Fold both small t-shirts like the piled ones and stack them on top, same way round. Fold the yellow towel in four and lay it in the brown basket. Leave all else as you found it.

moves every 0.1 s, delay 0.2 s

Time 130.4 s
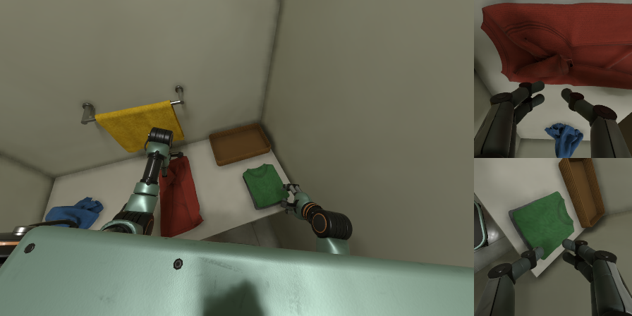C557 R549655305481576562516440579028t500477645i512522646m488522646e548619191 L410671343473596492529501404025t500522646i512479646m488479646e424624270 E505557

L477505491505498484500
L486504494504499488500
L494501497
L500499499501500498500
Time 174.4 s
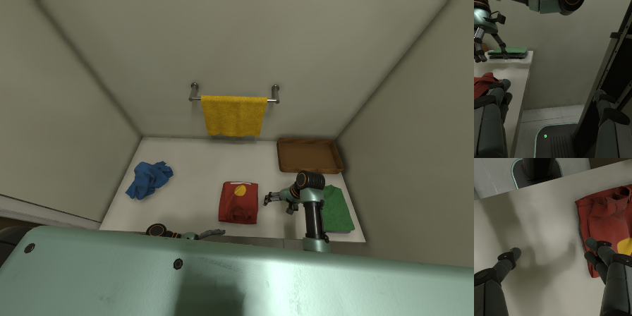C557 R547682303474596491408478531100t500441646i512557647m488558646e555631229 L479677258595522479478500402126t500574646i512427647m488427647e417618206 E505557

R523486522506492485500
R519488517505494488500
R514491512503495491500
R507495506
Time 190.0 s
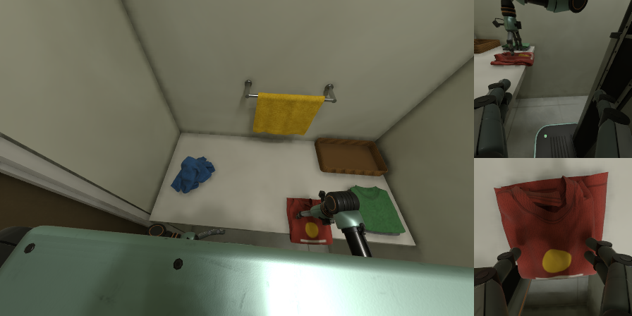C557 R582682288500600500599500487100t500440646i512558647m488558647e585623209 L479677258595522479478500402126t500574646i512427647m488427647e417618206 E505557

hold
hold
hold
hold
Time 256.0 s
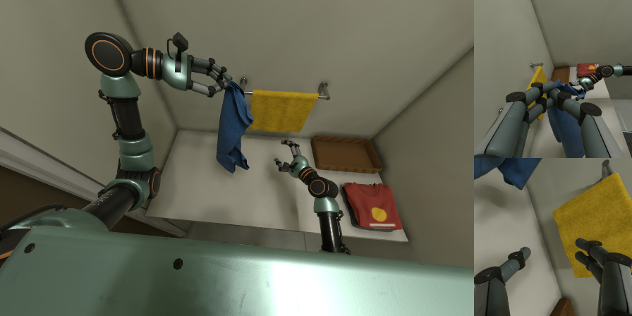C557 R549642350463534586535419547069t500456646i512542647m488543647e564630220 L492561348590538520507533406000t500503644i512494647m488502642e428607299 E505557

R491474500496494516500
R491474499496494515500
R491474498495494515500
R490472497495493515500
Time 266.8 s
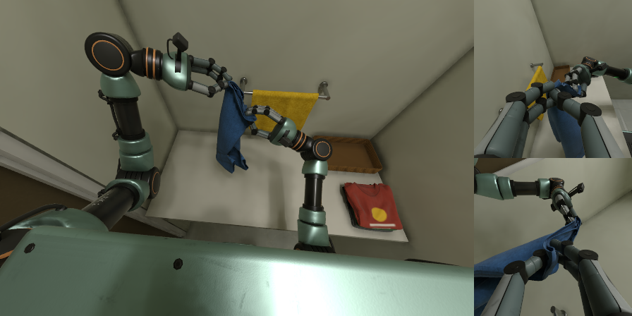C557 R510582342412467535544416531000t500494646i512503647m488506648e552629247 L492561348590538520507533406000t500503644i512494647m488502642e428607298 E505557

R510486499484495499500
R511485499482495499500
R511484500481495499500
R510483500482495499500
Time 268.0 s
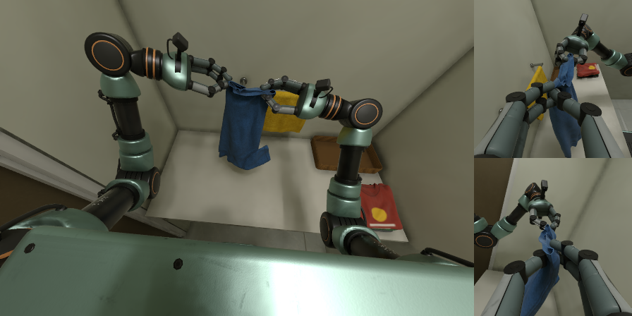C557 R519563344405495530529460587000t500494646i512503647m488506648e573621266 L492560348590538520507533406000t500503644i512494647m488502642e428607298 E505557

R503476502482496499500
R502481502485496499500
R501486501490497499500
R501492499495499500500
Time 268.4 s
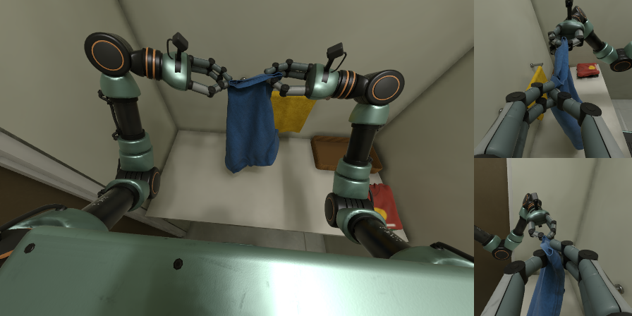C557 R521554345403503524523484596000t500494646i512503647m488506648e576613278 L492560348590538520507533406000t500503644i512494647m488502642e428607298 E505557

hold
hold
hold
hold
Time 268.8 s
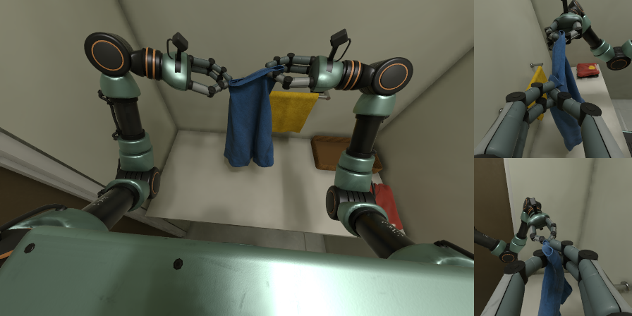C557 R521552345403505522521490597000t500494646i512503647m488506648e577610282 L492560348590538520507533406000t500503644i512494647m488502642e428607298 E505557

hold
hold
hold
hold
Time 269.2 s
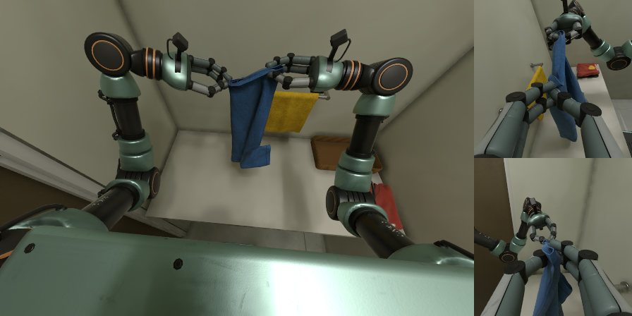C557 R521552345403505522521490597000t500494646i512503647m488506648e577610281 L492560348590538520507533406000t500503644i512494647m488502642e428607298 E505557

hold
hold
R500499499
hold
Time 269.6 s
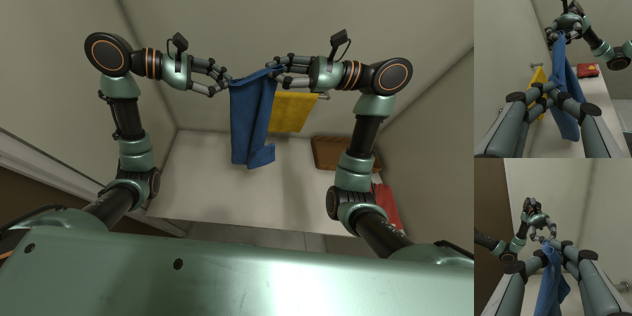C557 R521552345403505522521490597000t500494646i512503647m488506648e577610281 L492560348590538520507533406000t500503644i512494647m488502642e428607298 E505557

hold
hold
hold
hold
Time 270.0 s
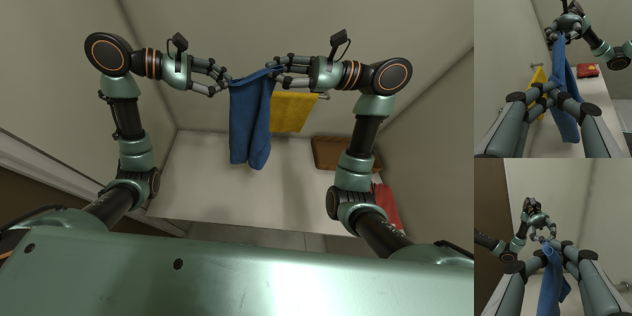C557 R521552345403505522521490597000t500494646i512503647m488506648e577610281 L492560348590538520507533406000t500503644i512494647m488502642e428607298 E505557

hold
hold
hold
hold
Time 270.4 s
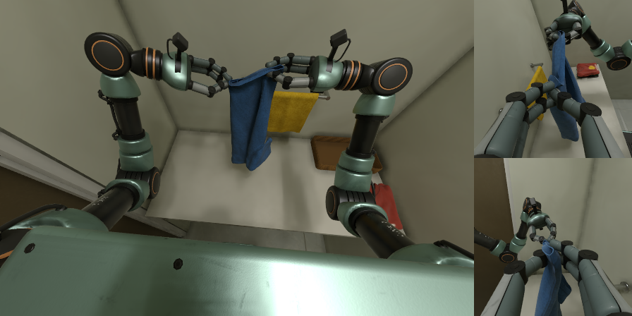C557 R521552345403505522521490597000t500494646i512503647m488506648e577610282 L492560348590538520507533406000t500503644i512494647m488502642e428607298 E505557

hold
hold
hold
hold
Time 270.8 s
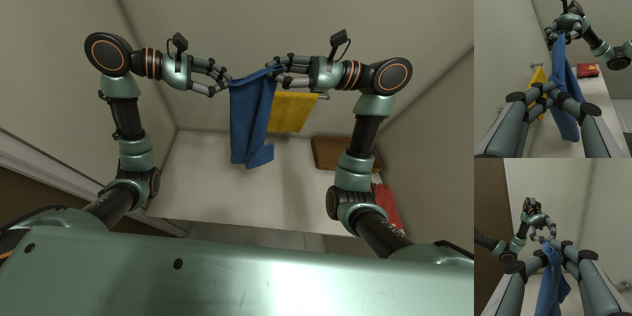C557 R521552345403505522521490597000t500494646i512503647m488506648e577610282 L492560348590538520507533406000t500503644i512494647m488502642e428607298 E505557

hold
hold
hold
hold
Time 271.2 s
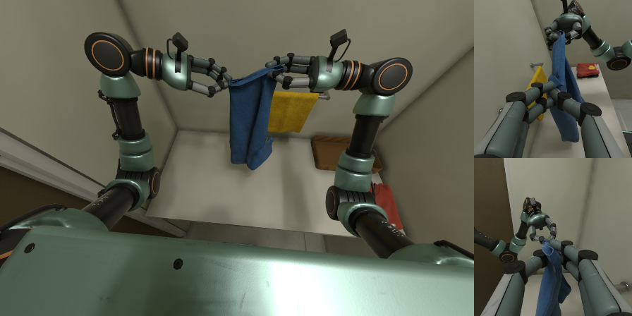C557 R521552345403505522521490597000t500494646i512503647m488506648e577610282 L492560348590538520507533406000t500503644i512494647m488502642e428607298 E505557

hold
hold
hold
hold
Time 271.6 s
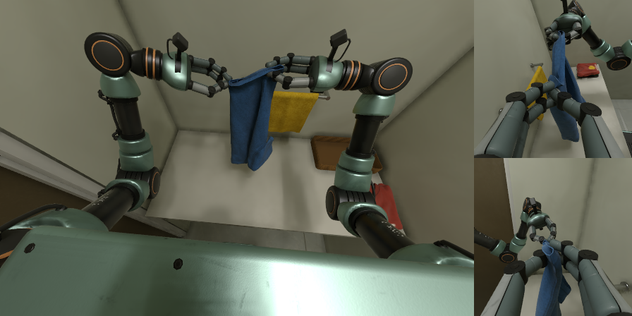C557 R521552345403505522521490597000t500494646i512503647m488506648e577610282 L492560348590538520507533406000t500503644i512494647m488502642e428607298 E505557

hold
hold
hold
hold
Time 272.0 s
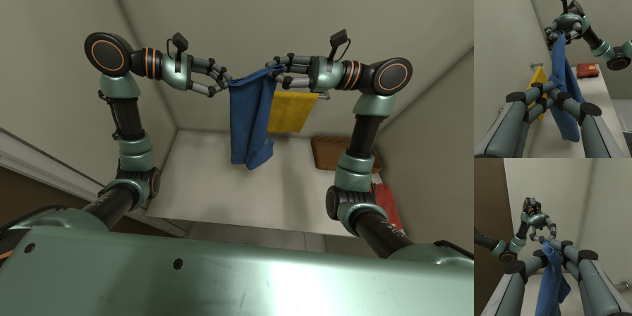C557 R521552345403505522521490597000t500494646i512503647m488506648e577610282 L492560348590538520507533406000t500503644i512494647m488502642e428607298 E505557

hold
hold
hold
hold
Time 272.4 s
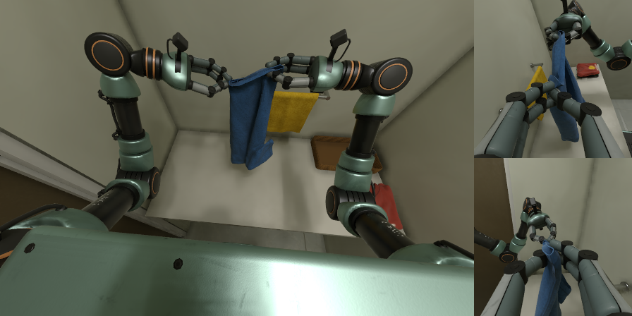C557 R521552345403505522521490597000t500494646i512503647m488506648e577610282 L492560348590538520507533406000t500503644i512494647m488502642e428607298 E505557

hold
hold
hold
hold
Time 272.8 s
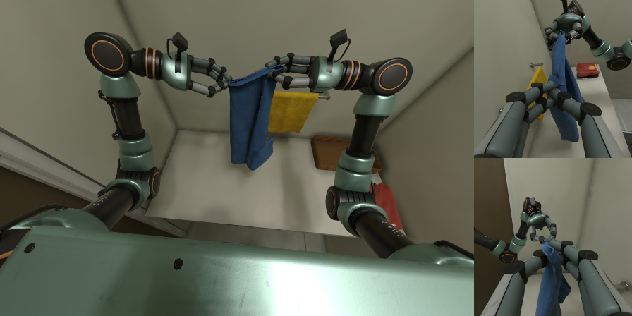C557 R521552345403505522521490597000t500494646i512503647m488506648e577610282 L492560348590538520507533406000t500503644i512494647m488502642e428607298 E505557

hold
hold
hold
hold
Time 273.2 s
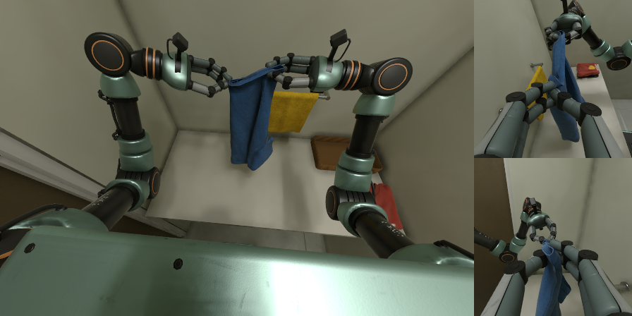C557 R521552345403505522521490597000t500494646i512503647m488506648e577610282 L492560348590538520507533406000t500503644i512494647m488502642e428607298 E505557

hold
hold
hold
hold
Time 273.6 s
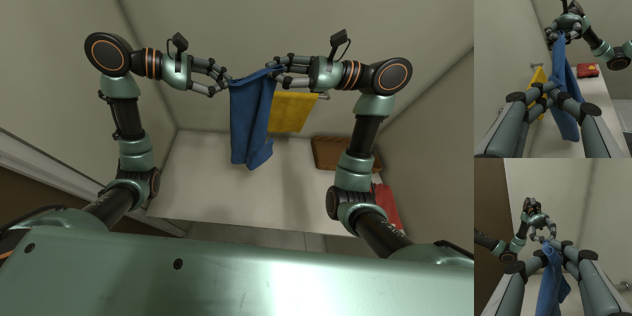C557 R521552345403505522521490597000t500494646i512503647m488506648e577610282 L492560348590538520507533406000t500503644i512494647m488502642e428607298 E505557

hold
hold
hold
hold
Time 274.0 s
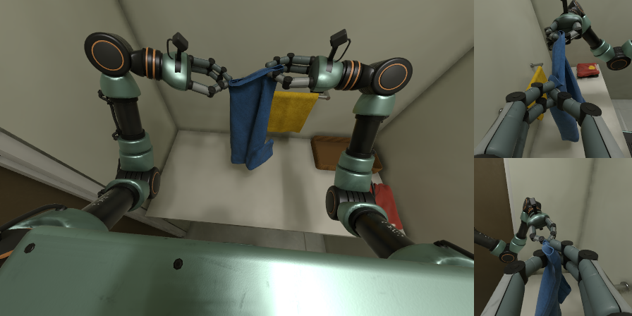C557 R521552345403505522521490597000t500494646i512503647m488506648e577610282 L492560348590538520507533406000t500503644i512494647m488502642e428607298 E505557

hold
hold
hold
hold
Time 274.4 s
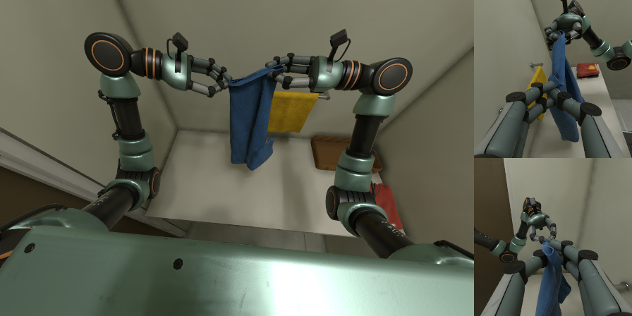C557 R521552345403505522521490597000t500494646i512503647m488506648e577610282 L492560348590538520507533406000t500503644i512494647m488502642e428607298 E505557

B498496500
B491487500
B482474501
B474463501
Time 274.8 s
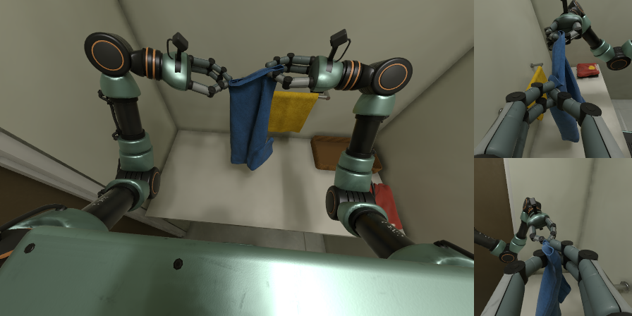C557 R521552345403505522521490597000t500494646i512503647m488506648e577610281 L492561348590538520507533406000t500503644i512494647m488502642e429607298 E505557

B469454501
B466451500
B468454501
B475464501
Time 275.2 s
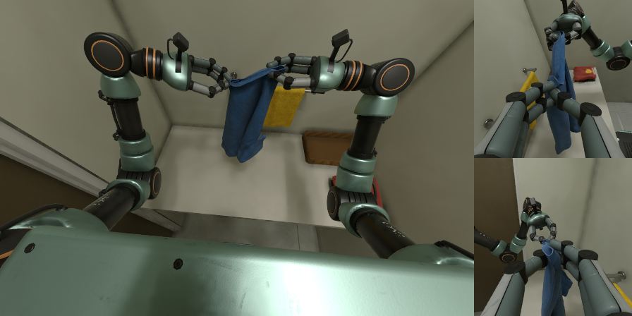C557 R522552344403505522521490597000t500494646i512503647m488506648e576610283 L492560347590538520507533406000t500503644i512494647m488502642e427607300 E505557

B483474501
B492488500
hold
hold
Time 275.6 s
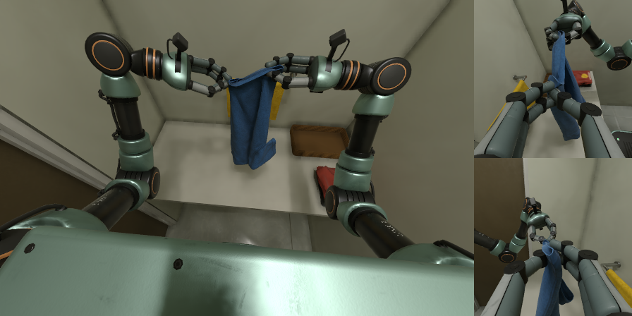C557 R520552346403504522521490597000t500494646i512503647m488506648e574610284 L491560349590538520507534406000t500503644i512494647m488502642e426607301 E505557

hold
hold
hold
hold
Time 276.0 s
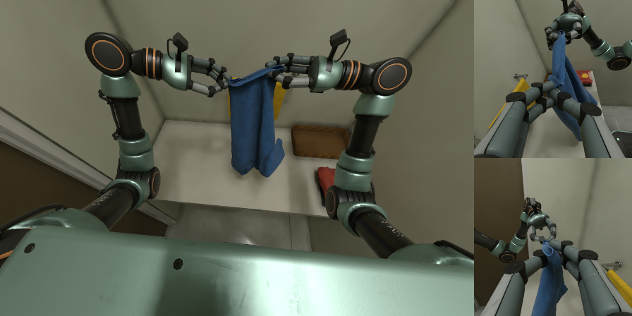C557 R521552345403505522521490597000t500494646i512503647m488506648e578610281 L492561348590538520507533406000t500503644i512494647m488502642e429607297 E505557

hold
hold
hold
hold
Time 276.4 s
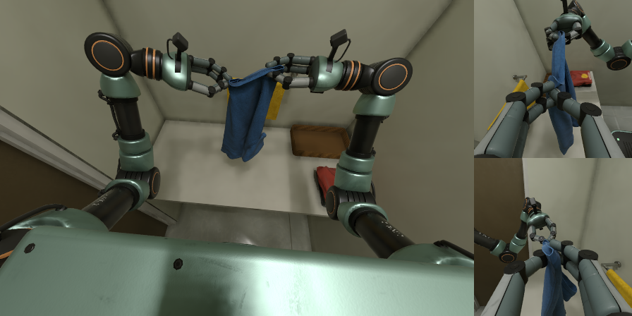C557 R521552345403505522521490597000t500494646i512503647m488506648e576610282 L492560348590538520507533406000t500503644i512494647m488502642e428607299 E505557

hold
hold
hold
hold
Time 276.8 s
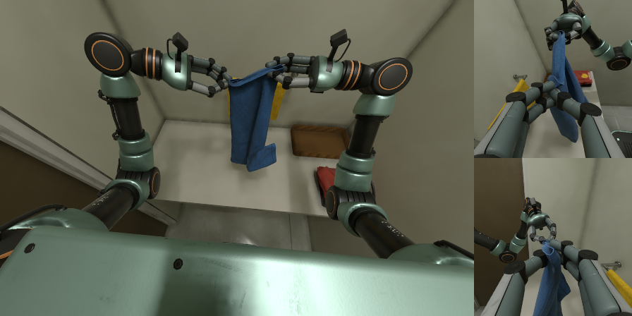C557 R521552345403505522521490597000t500494646i512503647m488506648e577610281 L492560348590538520507533406000t500503644i512494647m488502642e428607298 E505557

hold
hold
hold
L499500498
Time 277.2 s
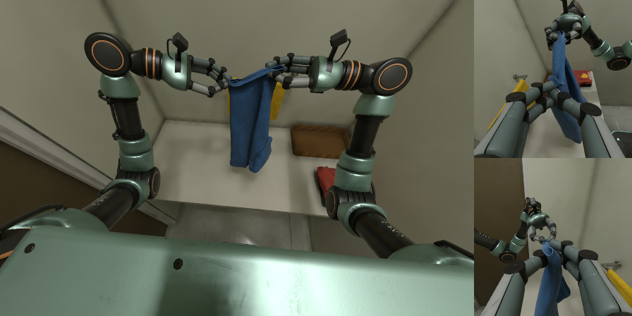C557 R521552345403505522521490597000t500494646i512503647m488506648e577610281 L492561348590538520507533406000t500503644i512494647m488502642e428607298 E505557

L498500498t500482488i500518490m500505496
L496501499t500506498i500495498m500484503
L496501499t500527501i500478499m500466504
L496501499t500534502i500472500
